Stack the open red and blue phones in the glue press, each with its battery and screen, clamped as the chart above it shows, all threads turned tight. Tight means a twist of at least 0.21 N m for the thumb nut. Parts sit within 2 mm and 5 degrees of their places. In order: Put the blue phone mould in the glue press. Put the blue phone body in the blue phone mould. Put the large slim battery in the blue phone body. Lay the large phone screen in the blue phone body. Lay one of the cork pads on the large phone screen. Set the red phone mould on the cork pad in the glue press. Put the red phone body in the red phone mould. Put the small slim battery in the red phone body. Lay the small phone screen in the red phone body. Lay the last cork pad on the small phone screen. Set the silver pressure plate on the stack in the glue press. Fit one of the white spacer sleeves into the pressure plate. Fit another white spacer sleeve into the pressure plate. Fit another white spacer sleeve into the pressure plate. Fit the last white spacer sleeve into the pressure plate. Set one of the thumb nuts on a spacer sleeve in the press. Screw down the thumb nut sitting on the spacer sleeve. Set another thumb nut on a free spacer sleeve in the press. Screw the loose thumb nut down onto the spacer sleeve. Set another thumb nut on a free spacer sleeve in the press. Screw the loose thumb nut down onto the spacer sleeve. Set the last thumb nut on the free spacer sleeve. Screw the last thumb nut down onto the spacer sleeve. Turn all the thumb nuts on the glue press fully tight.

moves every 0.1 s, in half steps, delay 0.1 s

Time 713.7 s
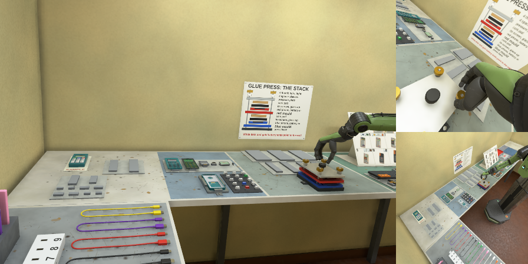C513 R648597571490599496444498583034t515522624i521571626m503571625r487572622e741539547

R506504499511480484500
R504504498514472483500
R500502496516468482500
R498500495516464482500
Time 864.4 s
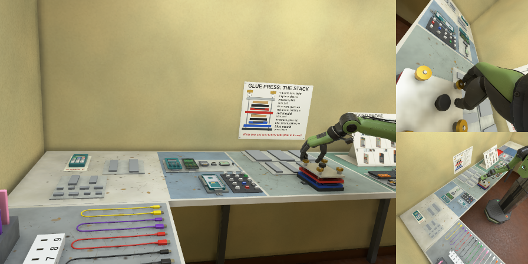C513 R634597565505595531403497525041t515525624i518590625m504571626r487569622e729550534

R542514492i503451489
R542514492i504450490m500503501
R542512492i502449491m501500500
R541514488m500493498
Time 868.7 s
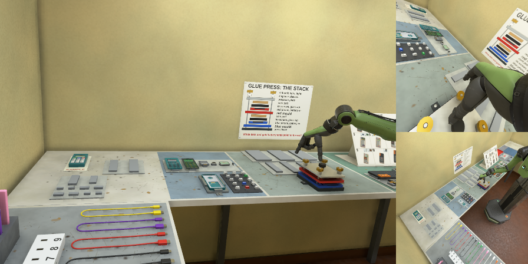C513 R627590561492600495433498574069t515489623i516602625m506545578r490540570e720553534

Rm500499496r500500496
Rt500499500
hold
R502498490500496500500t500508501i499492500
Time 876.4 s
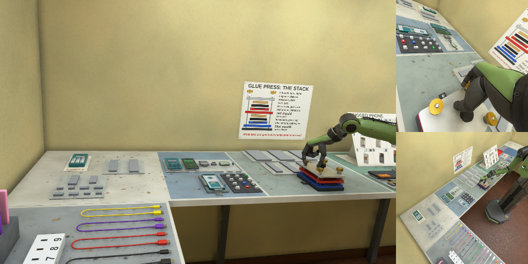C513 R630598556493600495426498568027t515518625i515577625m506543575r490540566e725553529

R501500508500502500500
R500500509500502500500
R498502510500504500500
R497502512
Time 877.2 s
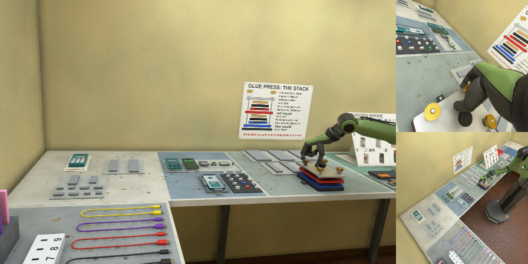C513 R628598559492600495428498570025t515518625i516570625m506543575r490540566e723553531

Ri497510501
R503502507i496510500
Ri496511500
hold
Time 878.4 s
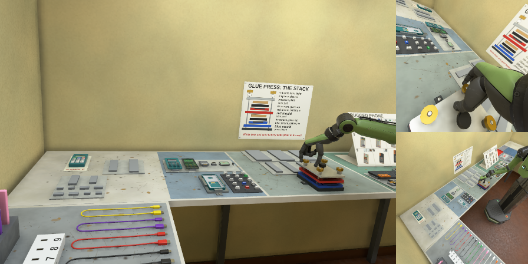C513 R629598560492600495429498570031t515518625i514583625m506543575r490540566e723553532

Ri501491500
Ri501490500
Ri502490500
Ri502489499
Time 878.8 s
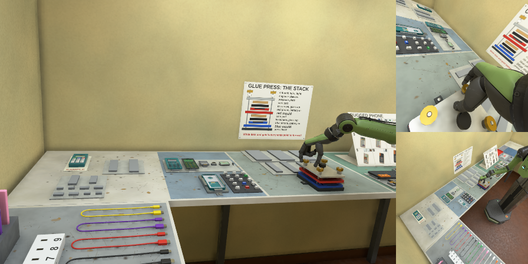C513 R628598560492600495429498570030t515518625i514581625m506543575r490540566e723553532

hold
Ri501489499
R502498499i500489499
R500496500499502498500i500488499
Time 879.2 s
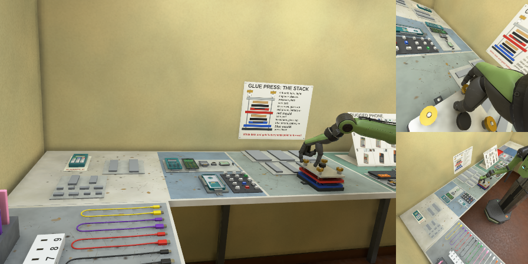C513 R628598560492600495429498570029t515518625i515578625m506543575r490540566e723553532

R498496501
R498496501499502498500
R496496502498502501500i501490498
R495498498497504503500
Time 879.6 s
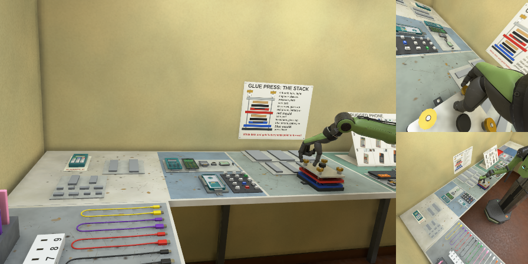C513 R627598561493600495430499571027t515518625i515574625m506543575r490540566e721553532

R494498492495506504500
R498498486495504504500i500495499
R503498483496502506500i499501501
R511500484497498503500i499507502
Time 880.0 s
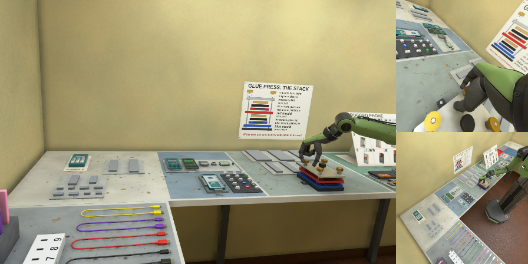C513 R627597558489599492432499573023t515518625i516568624m506543575r490540566e722553530

R512500488i499508501
R512500492500498500500
R509500496i500503500
R505500502
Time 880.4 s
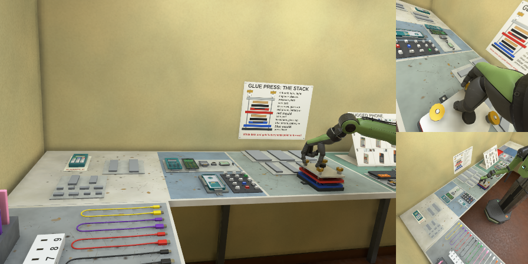C513 R629597556489599491431499572027t515518625i515576625m506543575r490540566e725553530

R502500505500502500500
R499500507
R497500508500502500500
R497500508500502500500
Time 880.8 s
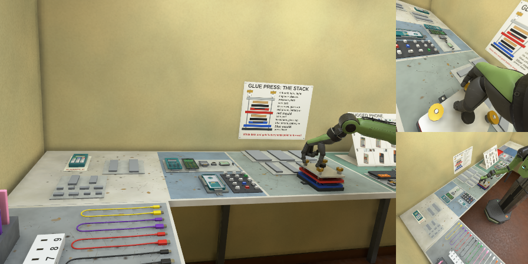C513 R629597557489599492432498573027t515518625i516575625m506543575r490540566e725553530

R497500508
R497500508500502500500
R497500508i498502500
R497500508500502500500i498503500
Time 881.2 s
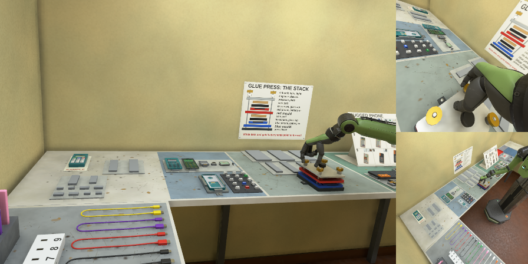C513 R628598558488599492433498574026t515518625i516574625m506543575r490540566e724553531

hold
R501500506i498505500
Ri498506500
Ri498507500
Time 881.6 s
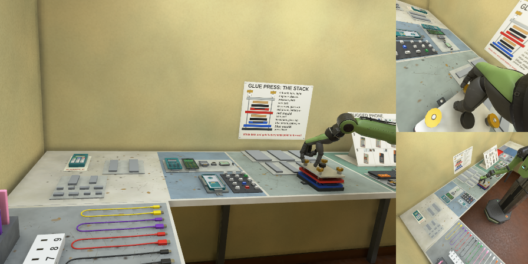C513 R628598559488599492433498574026t515518625i516573625m506543575r490540566e724553531

R502500504499502498500i498508500
hold
Ri497508500
R502500505i498505500
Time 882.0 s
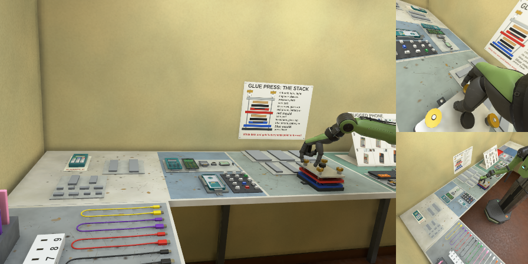C513 R628597559489599492433499574028t515518625i515578625m506543575r490540566e723553531

hold
Ri498503500
Ri499501500
Ri500497500
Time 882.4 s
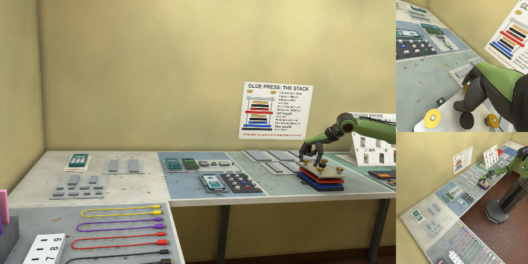C513 R628597559489599492433499575031t515518625i513583625m506543575r490540566e723553531

Ri500496500
R500500500i500495500
R496500502i501494500
R493498503i501493500
R493496503
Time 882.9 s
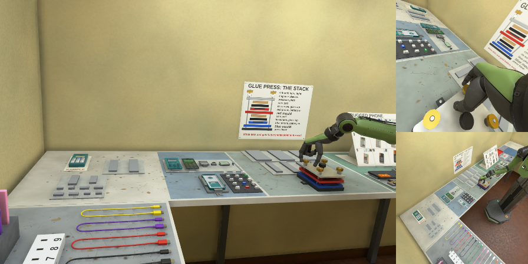C513 R627598559489599492434499575029t515518625i514580626m506543575r490540566e722553531

R492490501i501495500
R496484500501500502500
R497484499i500499500
Ri500501500
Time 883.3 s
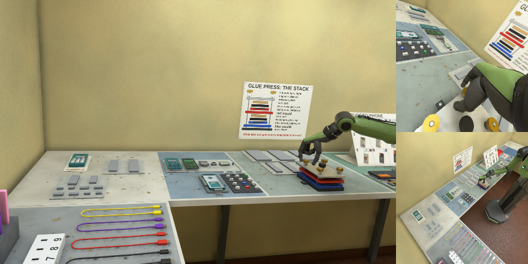C513 R626595560489599492434498575027t515518625i515574626m506543575r490540566e722553532

Ri500502500
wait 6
R499500498
hold
hold
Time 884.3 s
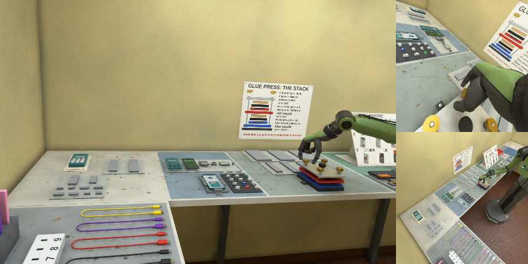C513 R626595559488599492434498575027t515518625i515576626m506543575r490540566e721553532

hold
Rt500499500i500501500
Rt500493501i501508501m499501509r500499504
Rt500483501i503516501m498512532r500501523
Rt500476499i505524499m498541547r498525549
Rt501477498i505521498m498554539r497552551
Ri503514497m499549519r497564531
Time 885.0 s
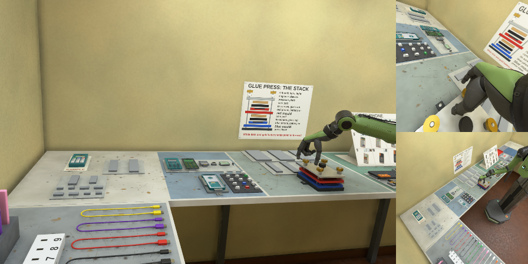C513 R626595559488599492434498575068t515498625i519597626m504566616r489549604e721553532

Rm500526504r500541508
Rm500513500r501523498
Rr501508498
Rr500505499
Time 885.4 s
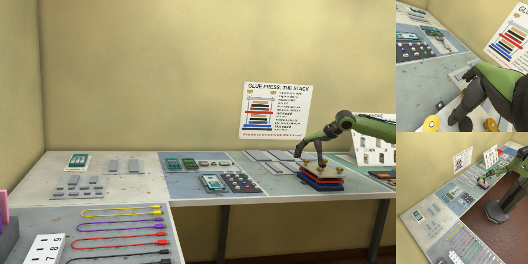C513 R626595560488599492434498575096t516488623i521602625m504605626r488603622e721553532

hold
hold
hold
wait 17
R497504488503492497500t499510501i500497500m500495499r500495500
